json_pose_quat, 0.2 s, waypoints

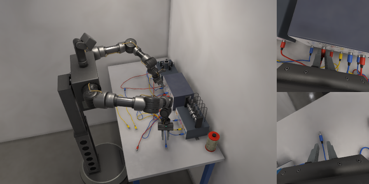R 512 -419 66, -13 -43 -89, -95 30 -1, 26. L 672 98 117, 45 -2 -89, -6 -100 0, 13. Base. Camera 133 -1316 1413, 16 72 -67, 97 -25 -4
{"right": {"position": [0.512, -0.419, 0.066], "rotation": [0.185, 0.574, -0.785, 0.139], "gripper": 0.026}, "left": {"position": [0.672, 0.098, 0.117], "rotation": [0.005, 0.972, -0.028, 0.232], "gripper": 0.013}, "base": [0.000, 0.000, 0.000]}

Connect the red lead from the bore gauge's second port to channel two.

{"right": {"position": [0.517, -0.420, 0.062], "rotation": [0.187, 0.575, -0.785, 0.137]}, "left": {"position": [0.672, 0.099, 0.117], "rotation": [0.007, 0.971, -0.023, 0.237], "gripper": 0.000}, "base": [0.001, 0.000, -0.001]}
